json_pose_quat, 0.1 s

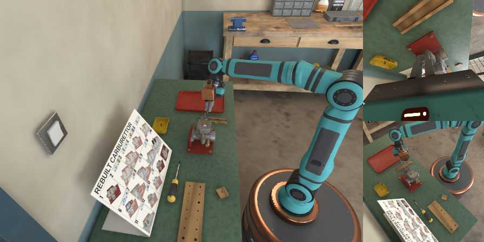R 615 -51 121, 4 47 -88, -100 8 0, 8. Camera 338 846 871, 33 -67 -66, -91 -41 -4
{"arm": {"position": [0.615, -0.051, 0.121], "rotation": [0.181, -0.657, 0.713, 0.164], "gripper": 0.008}}

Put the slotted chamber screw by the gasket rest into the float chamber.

{"arm": {"position": [0.605, -0.026, 0.152], "rotation": [0.078, -0.723, 0.681, 0.082], "gripper": 0.007}}
